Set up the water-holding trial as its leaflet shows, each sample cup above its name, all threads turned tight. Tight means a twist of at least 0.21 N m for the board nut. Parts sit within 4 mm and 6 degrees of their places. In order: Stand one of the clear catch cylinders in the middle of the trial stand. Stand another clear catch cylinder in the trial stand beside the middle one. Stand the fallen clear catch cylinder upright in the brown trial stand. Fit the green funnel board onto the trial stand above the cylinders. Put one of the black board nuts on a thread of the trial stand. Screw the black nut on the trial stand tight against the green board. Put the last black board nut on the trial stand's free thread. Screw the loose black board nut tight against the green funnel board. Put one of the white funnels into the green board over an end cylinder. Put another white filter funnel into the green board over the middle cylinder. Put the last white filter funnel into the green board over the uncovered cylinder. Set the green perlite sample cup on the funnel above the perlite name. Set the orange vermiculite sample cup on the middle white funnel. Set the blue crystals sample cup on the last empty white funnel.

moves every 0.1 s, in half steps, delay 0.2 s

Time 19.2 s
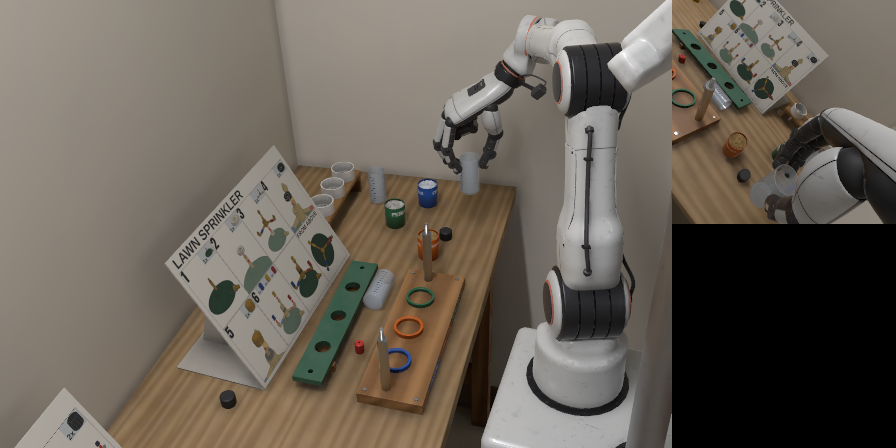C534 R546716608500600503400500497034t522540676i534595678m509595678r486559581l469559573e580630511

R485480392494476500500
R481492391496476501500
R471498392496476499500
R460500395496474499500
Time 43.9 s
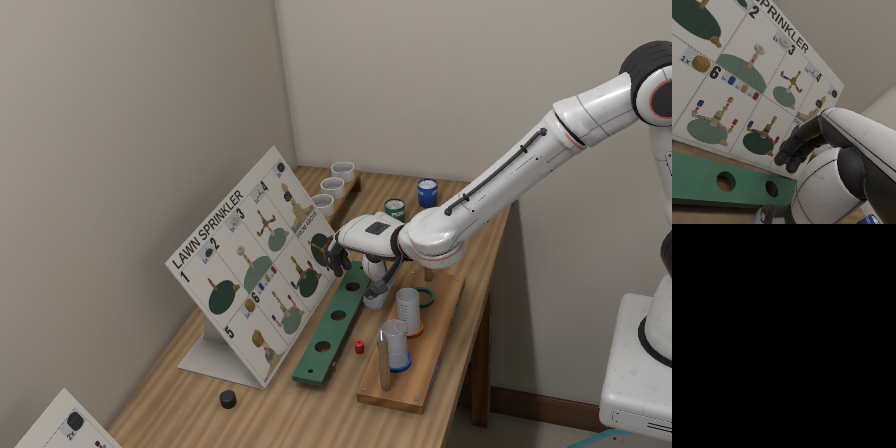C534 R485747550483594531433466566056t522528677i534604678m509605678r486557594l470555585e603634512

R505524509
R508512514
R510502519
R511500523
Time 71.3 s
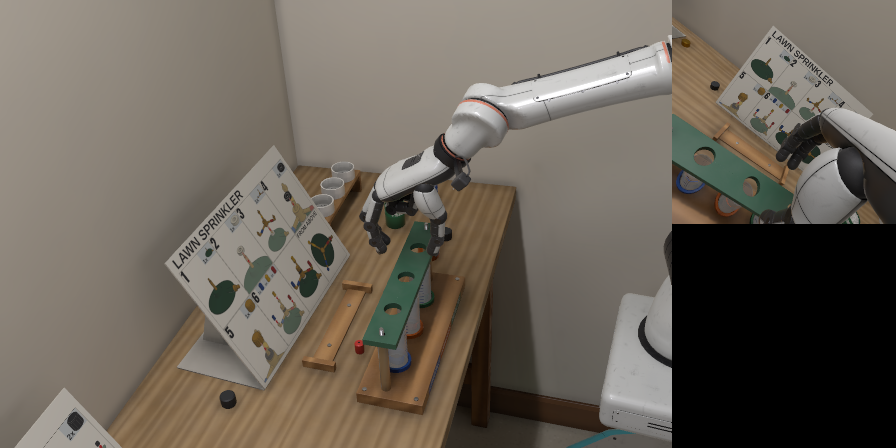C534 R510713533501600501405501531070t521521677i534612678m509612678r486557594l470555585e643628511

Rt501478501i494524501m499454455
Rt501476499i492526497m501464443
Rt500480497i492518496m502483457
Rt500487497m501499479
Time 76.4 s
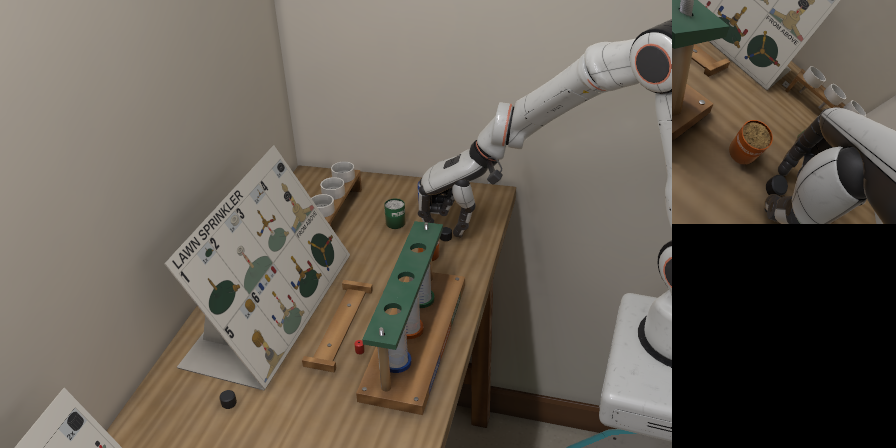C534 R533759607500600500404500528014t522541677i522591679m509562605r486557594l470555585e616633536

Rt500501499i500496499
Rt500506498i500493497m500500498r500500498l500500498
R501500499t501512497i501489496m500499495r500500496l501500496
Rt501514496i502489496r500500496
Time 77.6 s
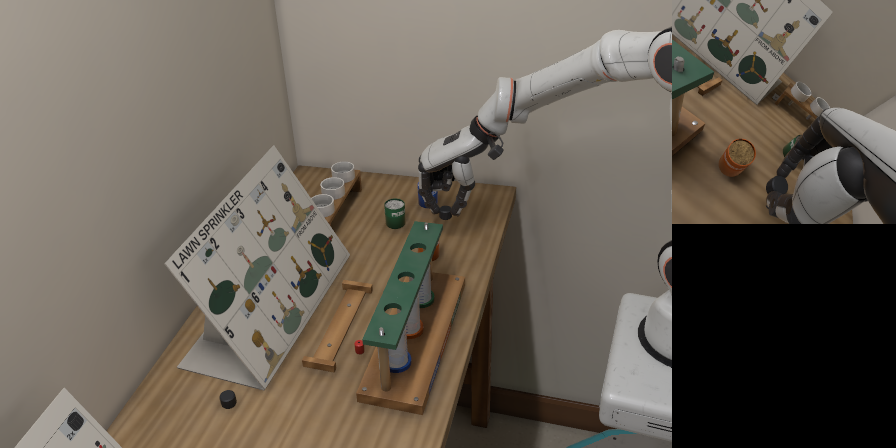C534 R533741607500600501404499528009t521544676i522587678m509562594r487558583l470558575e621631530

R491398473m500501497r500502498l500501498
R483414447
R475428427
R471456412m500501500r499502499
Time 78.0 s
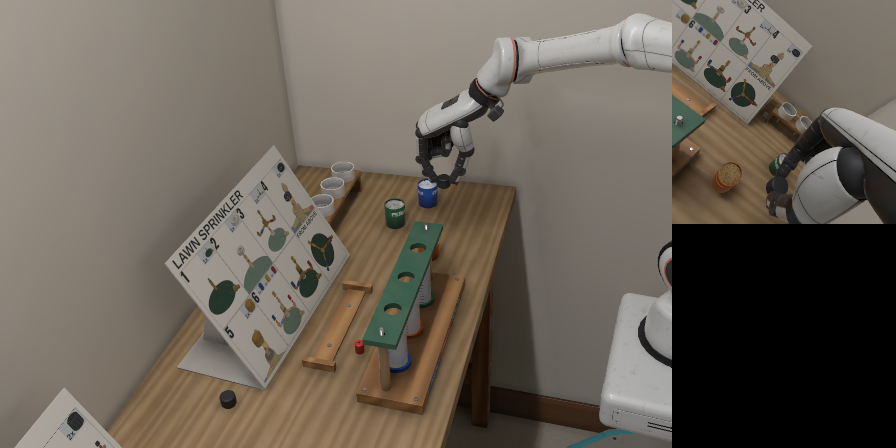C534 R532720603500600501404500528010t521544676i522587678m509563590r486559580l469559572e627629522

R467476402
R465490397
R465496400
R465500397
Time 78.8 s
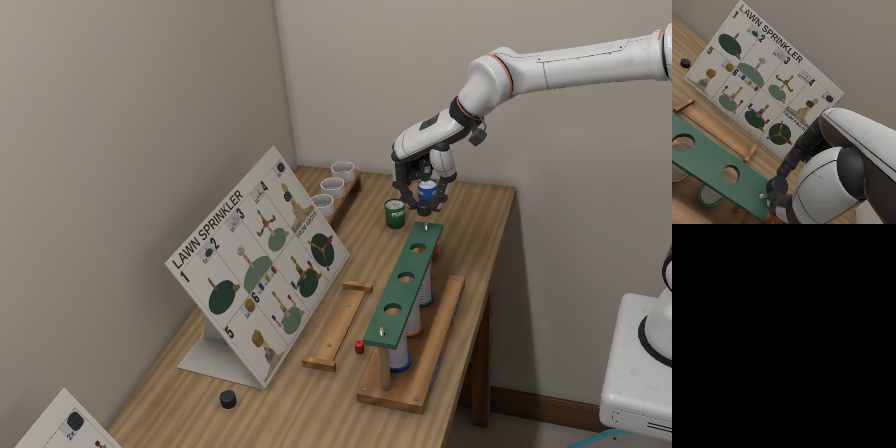C534 R518711558501600501404500528010t521544676i522587678m509564589r485561579l469559572e642628508

R465500400497500503500
R465500397
R468502398
R467504399
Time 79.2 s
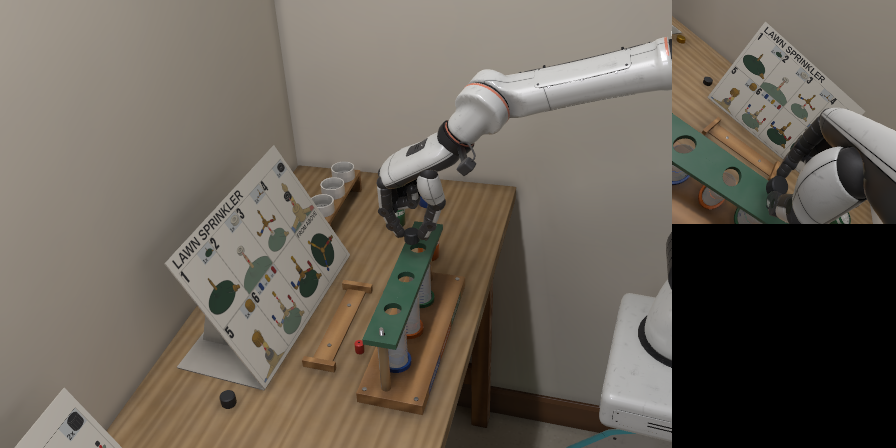C534 R512711539500600501404500528010t521544676i522587678m509564589r485561579l469559572e643628510

R465504397
R465506400
R467508402
R468510403
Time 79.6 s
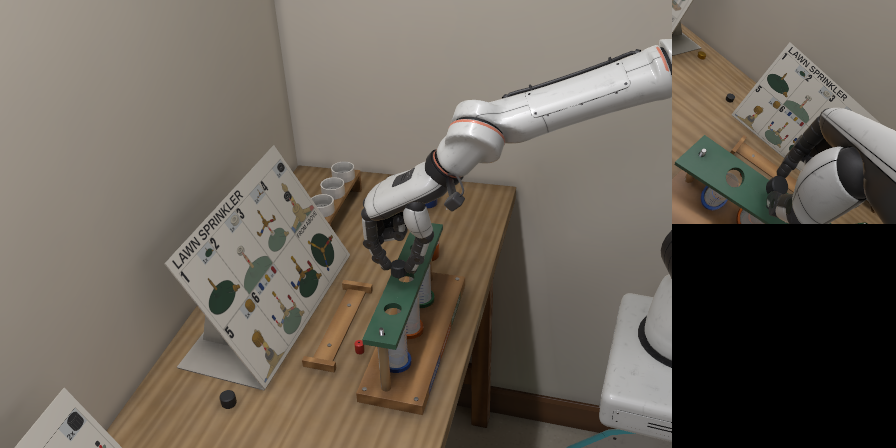C534 R505712516500600501404500529010t521544676i522587678m509564589r485561579l469559572e640628512

R469510407
R477506427
R484504449
R492502474
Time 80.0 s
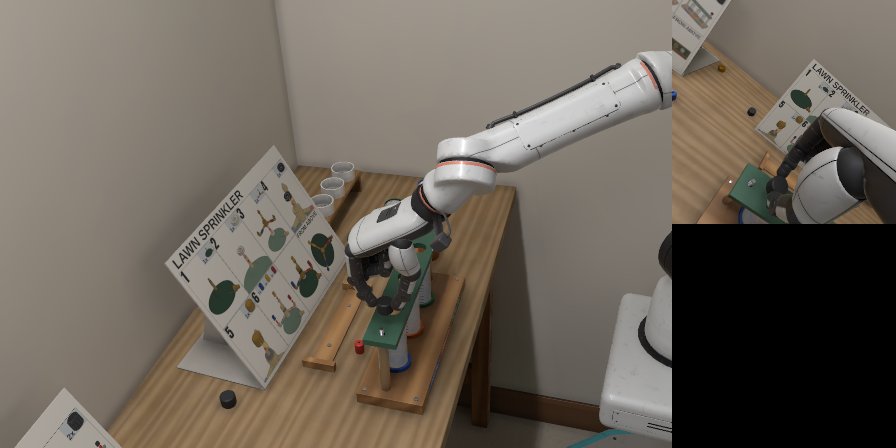C534 R498715495500600501404500529010t521544676i522587678m509564589r485561579l469559572e631628512

hold
hold
hold
hold
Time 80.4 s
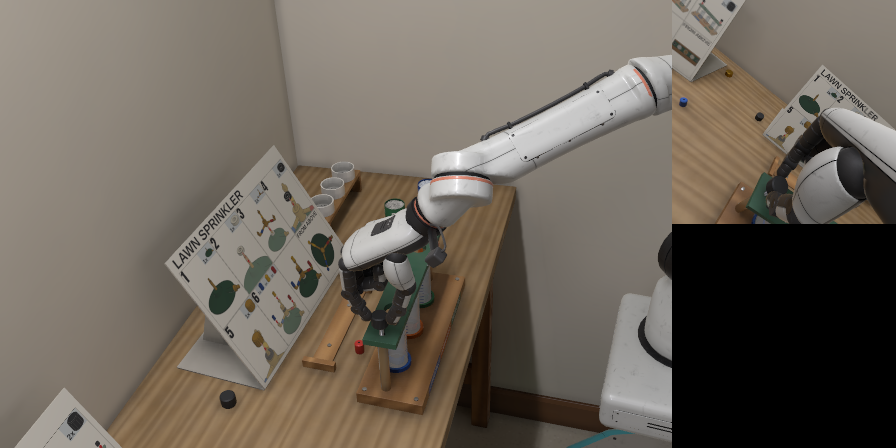C534 R496715490500600501404500528010t521544676i522587678m509564589r485561579l469559572e627628511

hold
R503498503
R504498504
hold
R503498503
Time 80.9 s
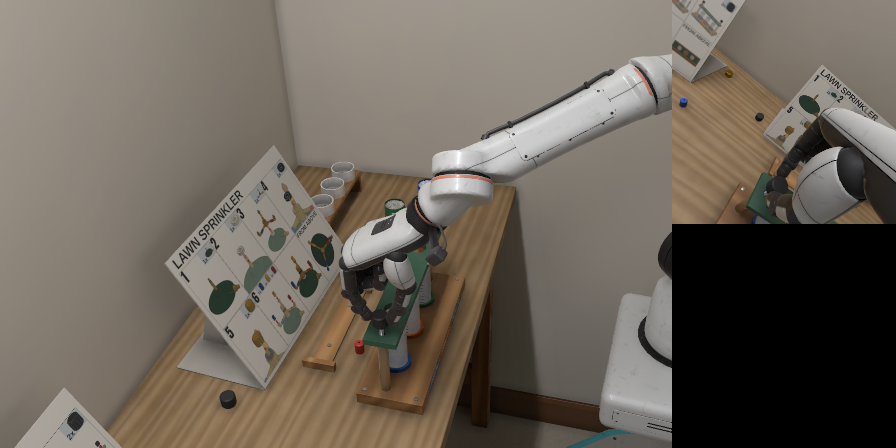C534 R496715490500600500404500528010t521544676i522587678m509564589r485561579l469559572e627628511

hold
hold
R503500500
R501504499
R503506497
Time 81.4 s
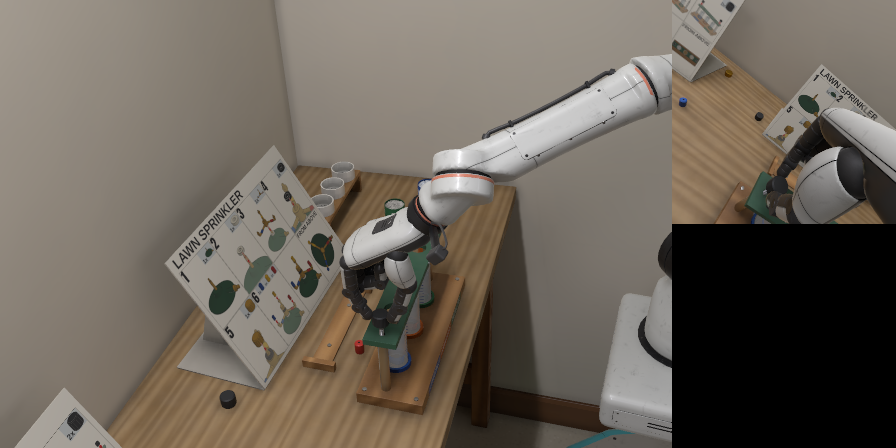C534 R497715491500600500404500528010t521544676i522587678m509564589r485561579l469559572e628628511

R503508500
R503508500
R501510501
R501510501
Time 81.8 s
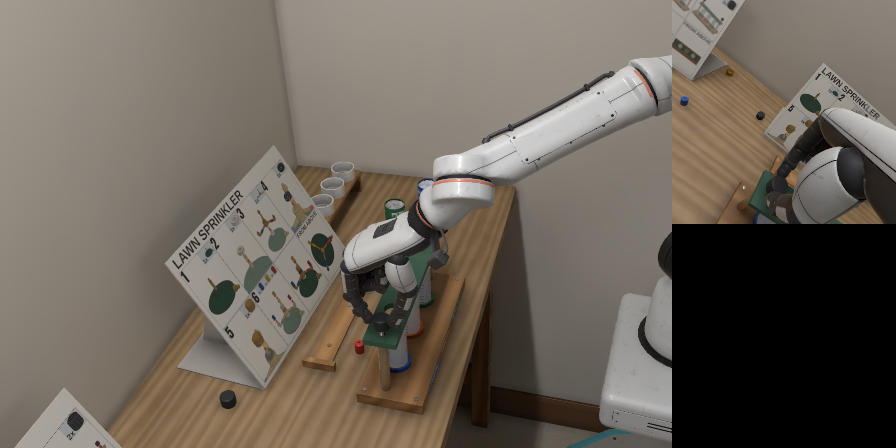C534 R497717490500600500404500528010t521544676i522587678m509564589r485561579l469559572e627628511

R503510503
R503508503
hold
hold
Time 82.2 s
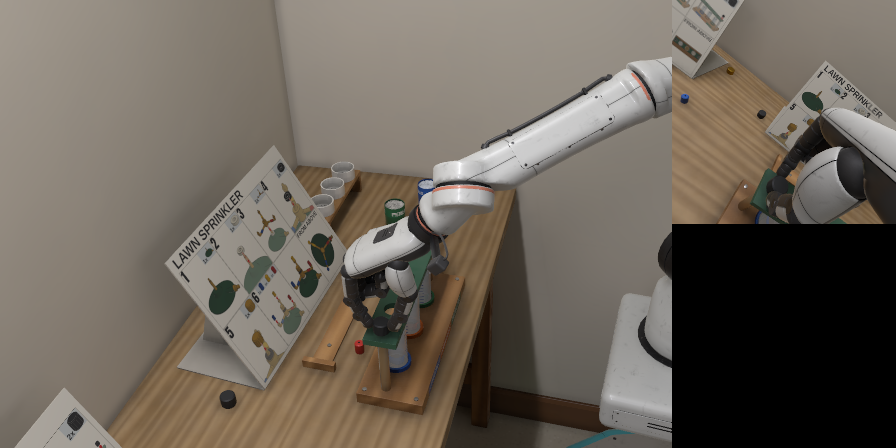C534 R497720490500600500404500528010t521544676i522587678m509564589r485561579l469559572e627628511

Ri502488497m500500501r500500501l500500501
Rt500500499i500500499m500500502r500499502l500499502
Rt499495500i500505500m500499504r500499503l501499503
Rt495496500i504504500m500500504r500499503
Rt488500500i511500500m500500503r500500503l501500502
Rt484506500i516494500m500500503r500500502l501500502
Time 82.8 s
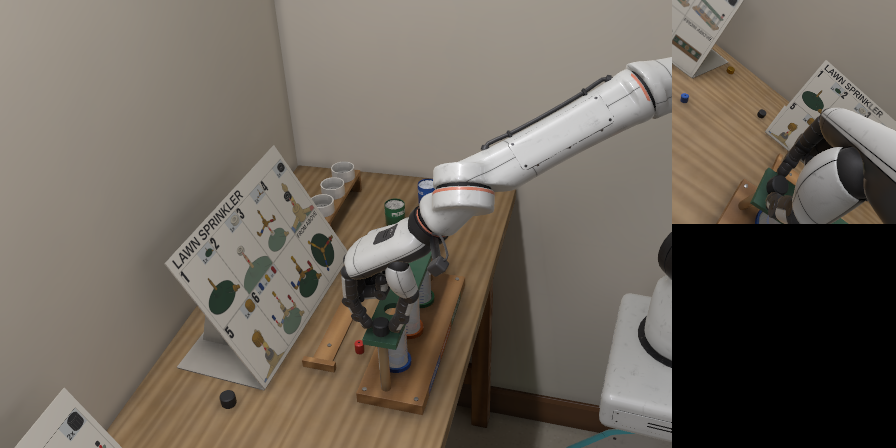C534 R497720490500600500404500528014t521541676i522591678m510563592r486560582l469558575e627628511

Rt485509500i514491500r500500502
Rt494509500i506491499m500500502l500499502
Rt504511499i498490498r500499501
Rt510512499i494488497m500500501r500499501
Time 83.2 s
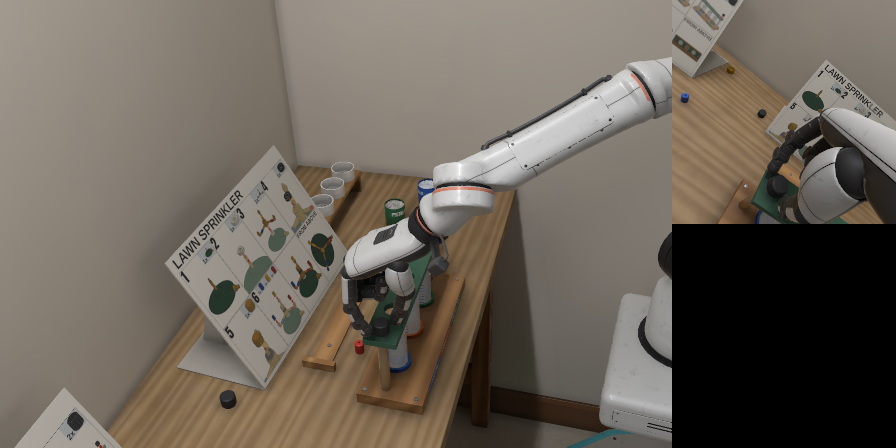C534 R497720490500600500404500528003t502548676i541583678m510563596r486560586l469558577e627628511

Rt512509500i494491498m500500501r500500501
Rm500500501r500500501
Rt512508499i495492497m500500501l501500501
Rt512508497i494492496r500500501
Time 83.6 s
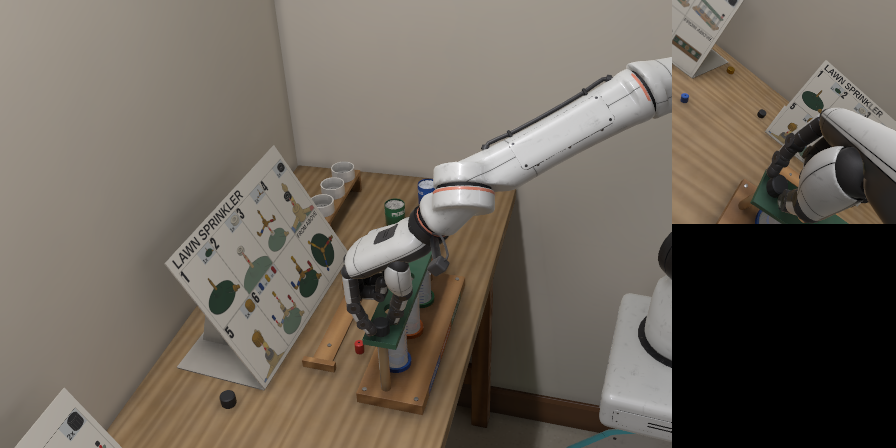C534 R497719490500600500404500528000t505550677i537580678m510563597r486559587l469557578e627628511

Rt513509497i493492496
Rt514510497i493491496m500500501
R503498500t514511497i494490496
Rt513512496i494489496
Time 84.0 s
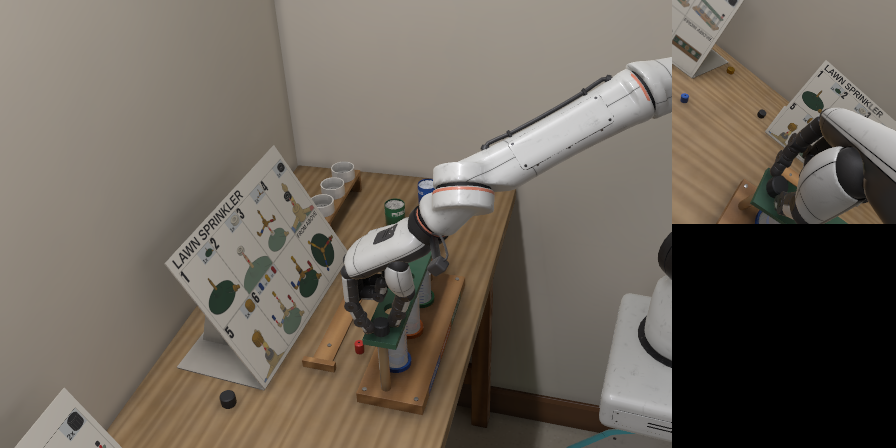C534 R497720490500600500404500528006t512546677i531585679m509563598r486559588l469557579e627628511

Rt511513496
Rt505499499i496500499
Rt502497499i498503499
Rt501496500i499504500
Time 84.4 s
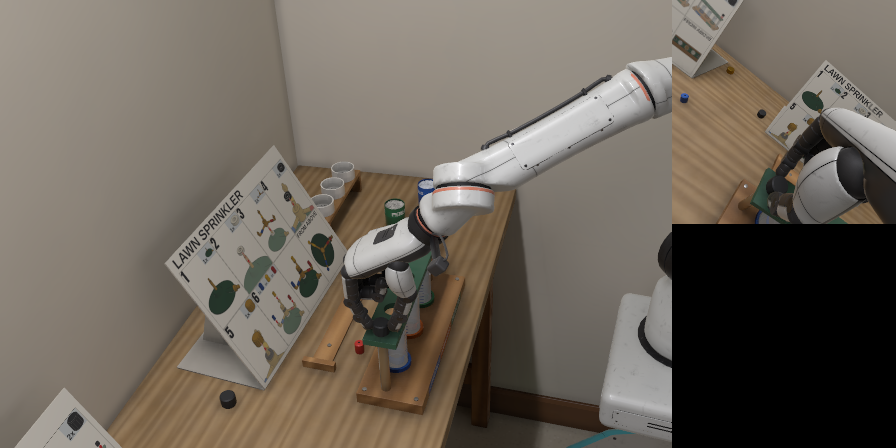C534 R497720490500600500404500528010t520544677i523587679m510563599r486559588l469557579e627628511

Rt498497500i502503500
Rt491499500i508500500
Rt485504500i515496500
Rt484508500i516492500
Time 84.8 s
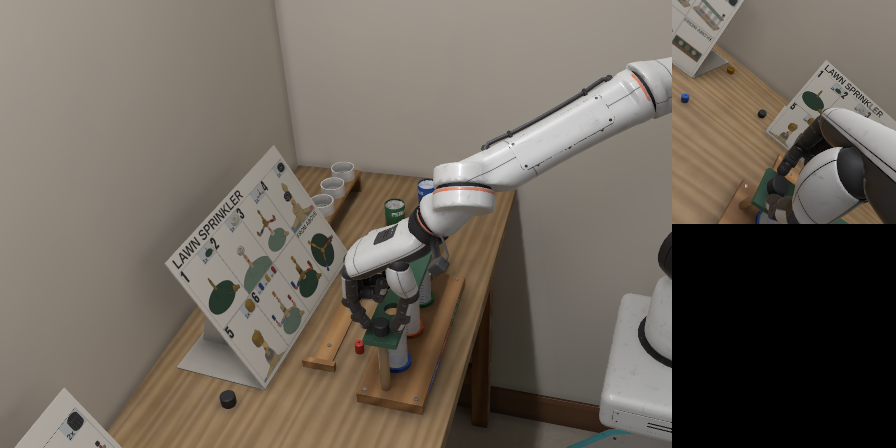C534 R497720490500600500404500528016t520540676i524592678m510563599r486559588l469557579e627628511

Rt490509500i509491500
Rt500510500i501490499
Rt508512499i495488497
Rt510513498i493488496
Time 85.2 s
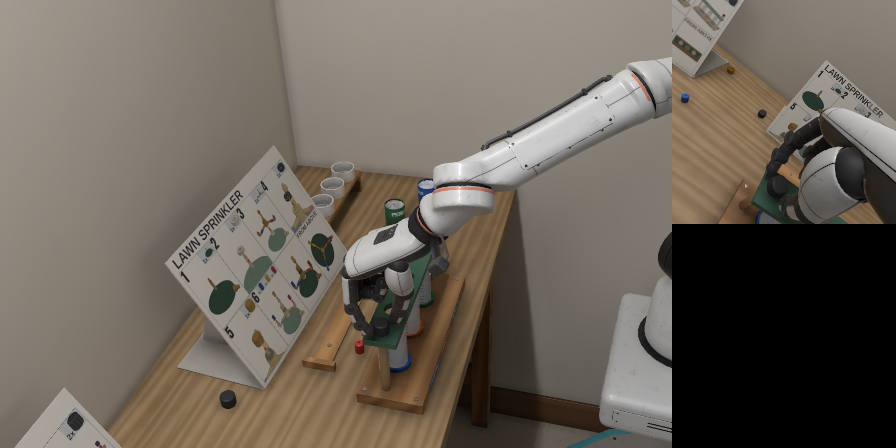C534 R497720490500600500404500528001t503550676i540581678m510563599r486559588l469557579e627628511

Rt511508499i494492497
Rt512507499i495493497
Rt513508499i495493497
Rt513509497i494492496
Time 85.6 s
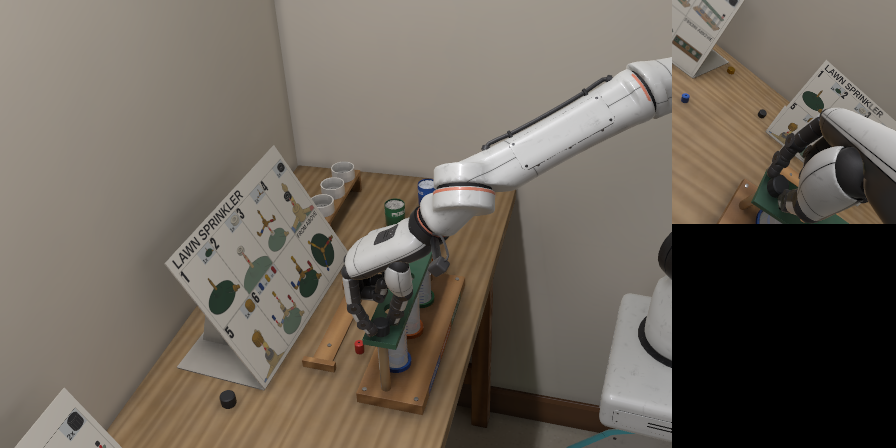C534 R497720490500600500404500528001t506550677i536580678m510563599r486559588l469557579e627628511

Rt513510497i493492496
Rt513511496i493491496
Rt513512496i494489496
Rt512513496i495488496
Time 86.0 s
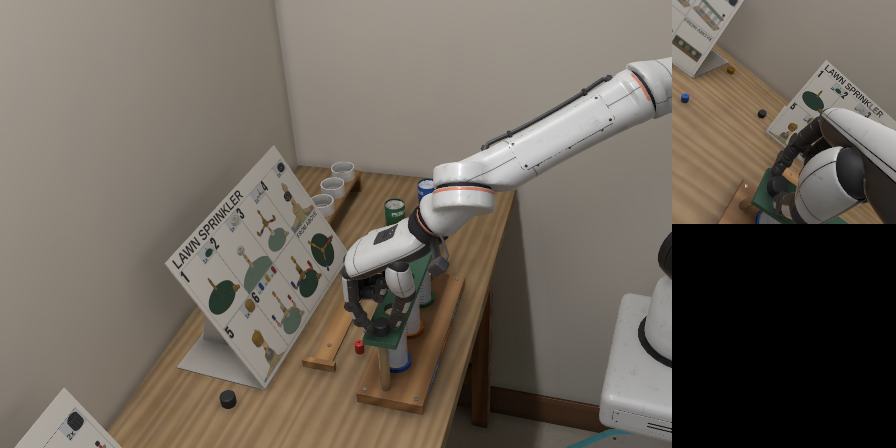C534 R497720490500600500404500528007t512546677i531585678m510563599r486559588l469557579e627628511

Ri497487496
Rt502499499i497501499
Rt500496499i499504499
Rt499496500i501504500
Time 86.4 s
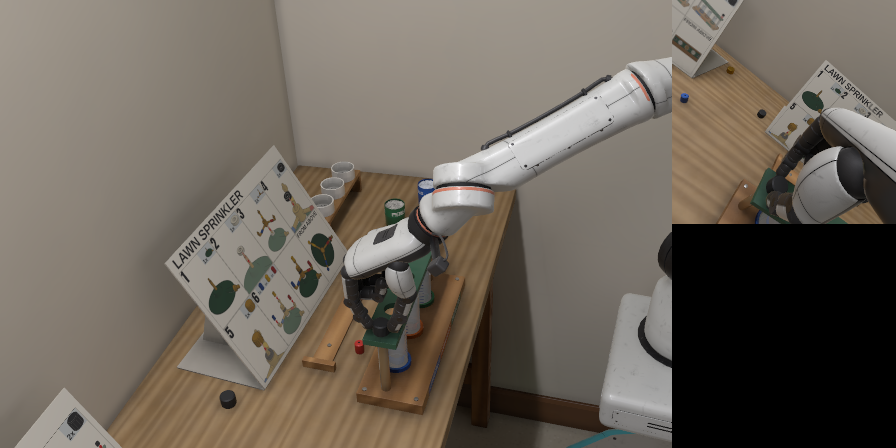C534 R497720490500600500404500528011t521544676i522588678m510563599r486559588l469557579e627628511

Rt494498500i506502500
Rt487502500i512498500
Rt483507500i515493500
Rt486508500i512492500
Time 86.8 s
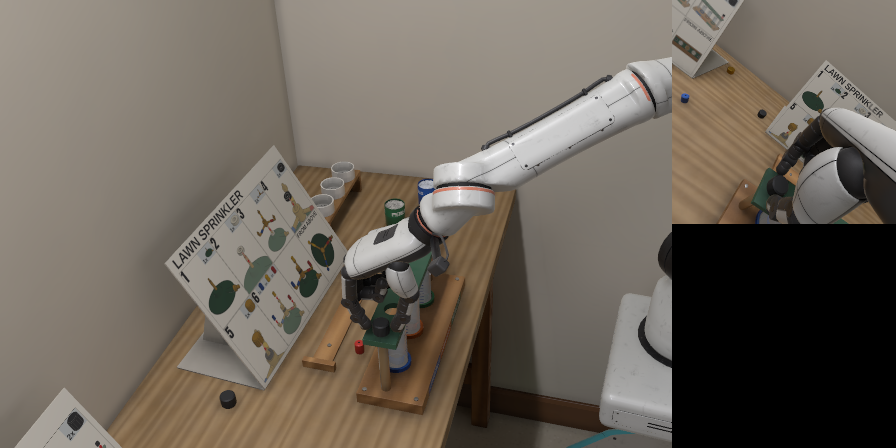C534 R497720490500600500404500528015t514541676i529591678m510563599r486559588l469557579e627628511

Rt496509499i505491499
Rt505511499i497489498
Rt510513499i493487497
Rt512508500i494492498
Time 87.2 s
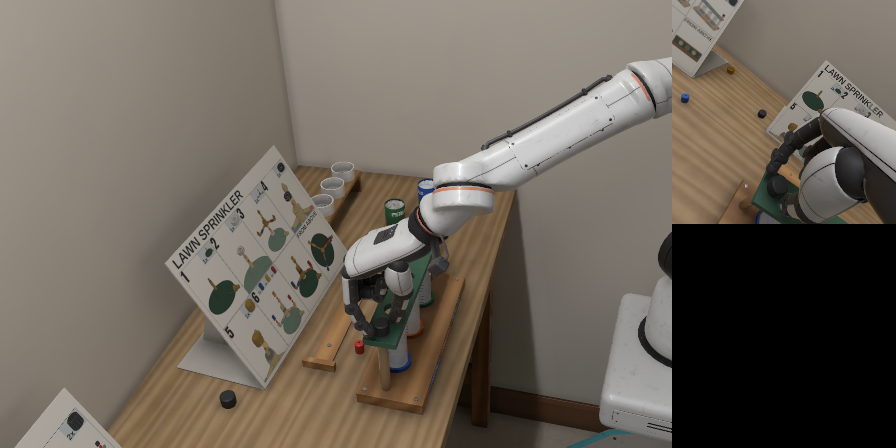C534 R497720490500600500404500528000t503551676i539579677m510563599r486559588l469557579e627628511

hold
Rt512508499i495493497
Rt512509498i494492496
Rt513509497i493492496
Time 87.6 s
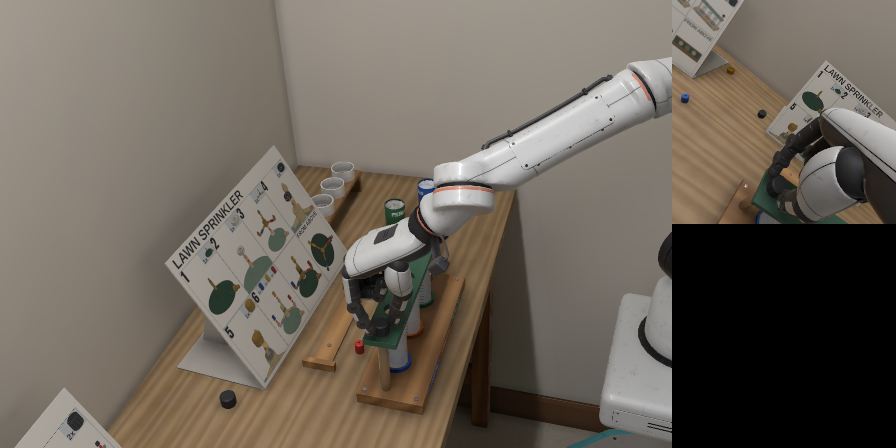C534 R497719490500600500404500528001t507549677i536581678m510563599r486559588l469557579e627628511

Rt514510496i493491495
Rt514511496i494490496
Rt512513496i495488496
Rt510514496i497487496
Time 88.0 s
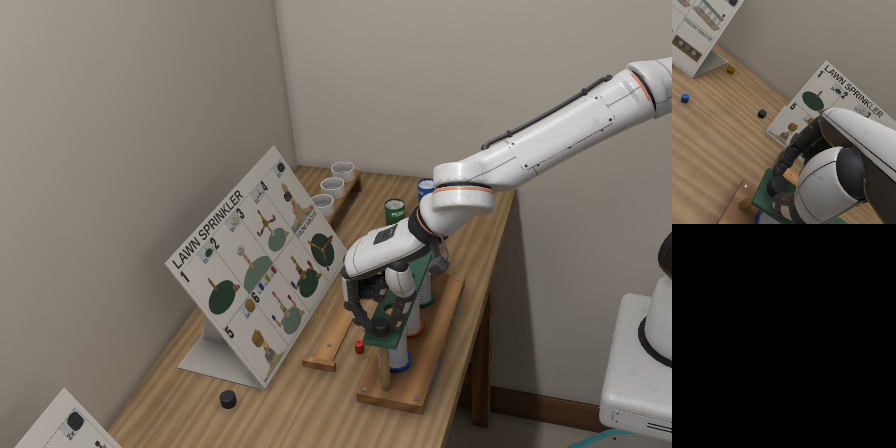C534 R497720490500600500404500528008t516545676i527586678m510563599r486559588l469557579e627628511

Rt503499500i496500500
Rt501496499i498503499
Rt501495499i500504499
Rt497497500i504503500
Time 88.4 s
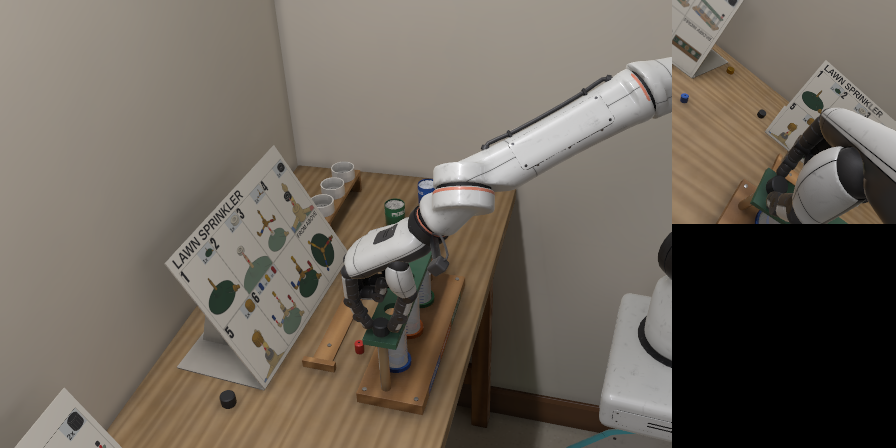C534 R497720490500600500404500528012t521542676i522589678m510563599r486559588l469557579e627628511

Rt490500500i510500500
Rt484506500i515495500
Rt484509500i514492500
Rt492509500i508491500
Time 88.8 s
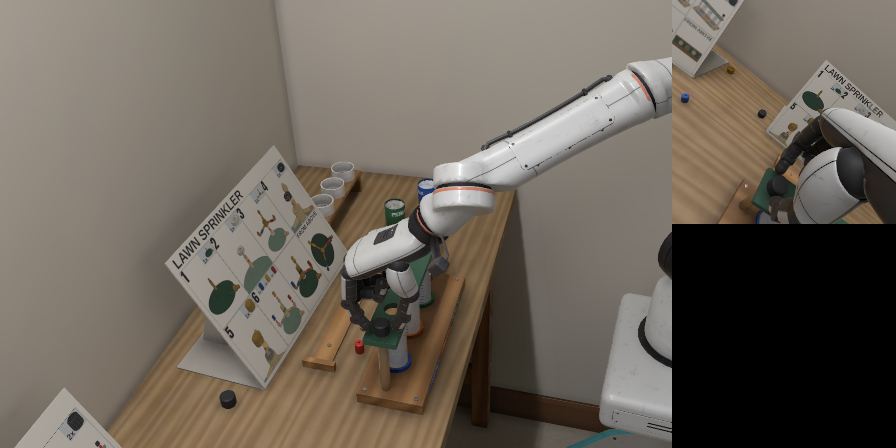C534 R497720490500600500404500528014t510541676i533590678m510563599r486559588l469557579e627628511

Rt501510499i499490498
Rt509512499i494487497
Rt510512498i493488496
Rt511508500i495492498
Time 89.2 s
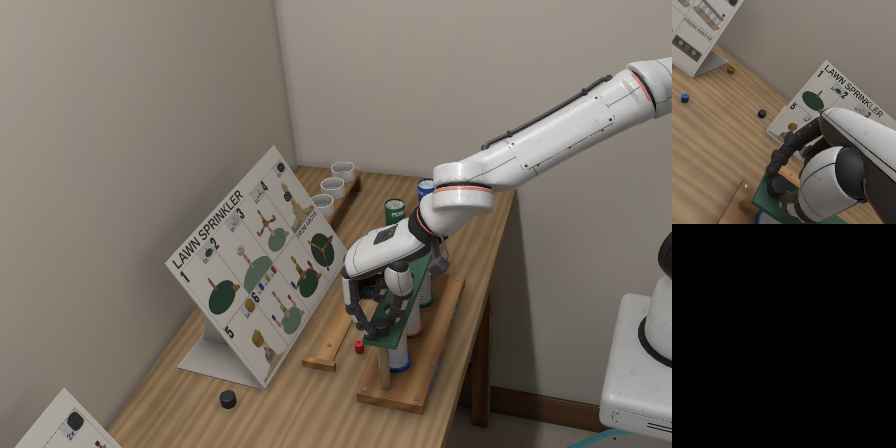C534 R497720490500600500404500528000t503551676i539579677m510563599r486559588l469557579e627628511

Rt512508499i495493497
Rt513508498i495493496
Rt513509497i493492496
R501500501t514509497i493492496
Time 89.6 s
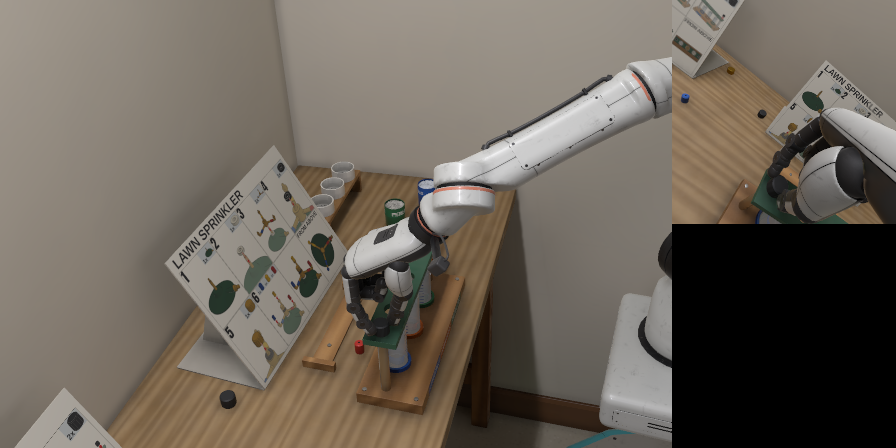C534 R497719490500600500404500528002t507549677i535581678m510563599r486559588l469557579e627628511

Rt514511496i493490496
Rt513512496i494489496
Rt511514496i495488496
hold
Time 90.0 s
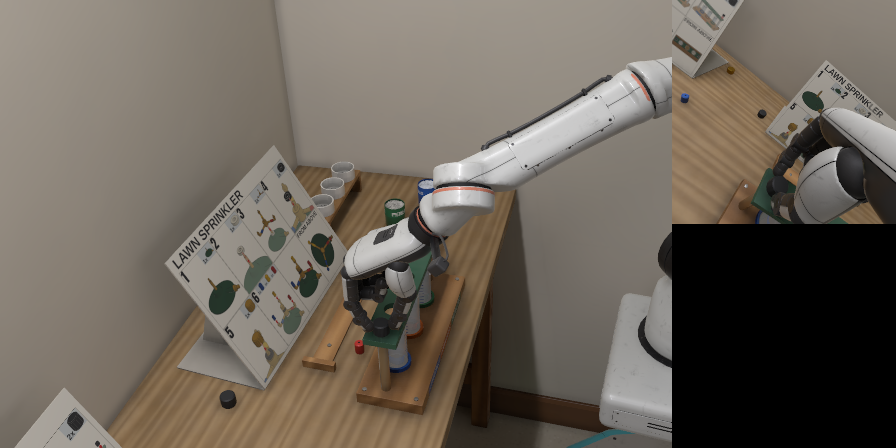C534 R497720490500600500404500528009t516545676i527586678m510563599r486559588l469557579e627628511

Rt501498500i498502500
Rt500495500i500505500
Rt499495500i502504500
Rt493498500i507501500
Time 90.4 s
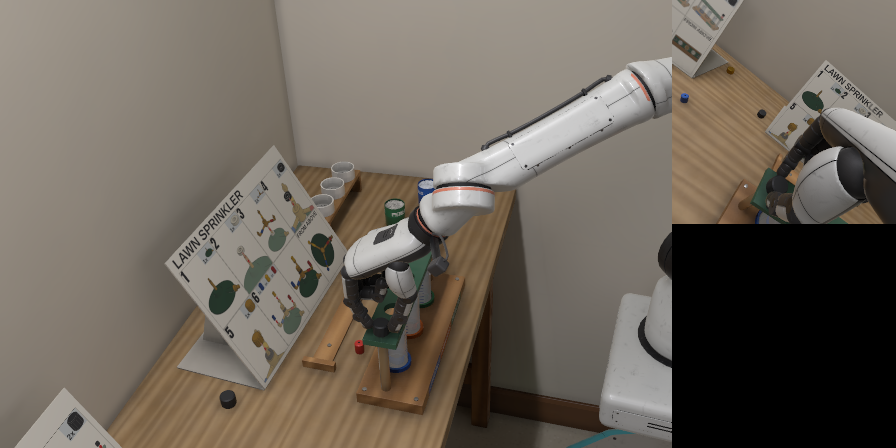C534 R497720490500600500404500528013t521542677i522590678m510563599r486559588l469557579e627628511

Rt486504500i513497500
Rt483508500i515493500
Rt488509499i511491499
Rt498510499i503491499
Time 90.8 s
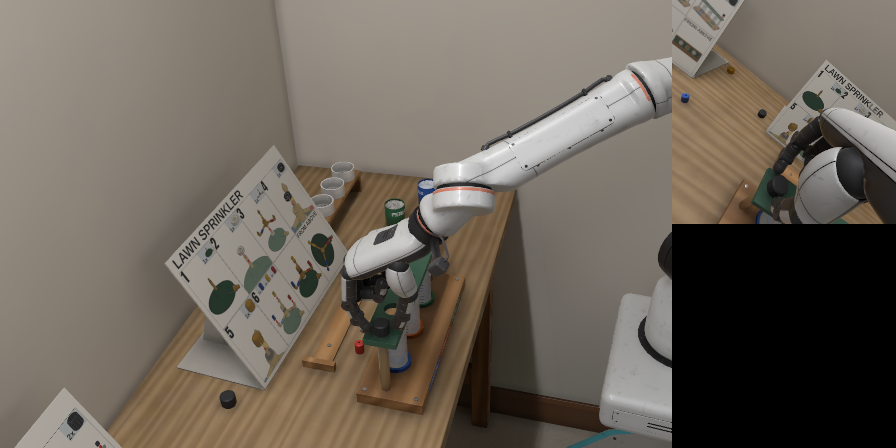C534 R497720490500600500404500528013t510542677i533589678m510563599r486559588l469557579e627628511

Rt507512499i496489498
Rt510513499i493487497
Rt512508499i495492497
Ri495492497
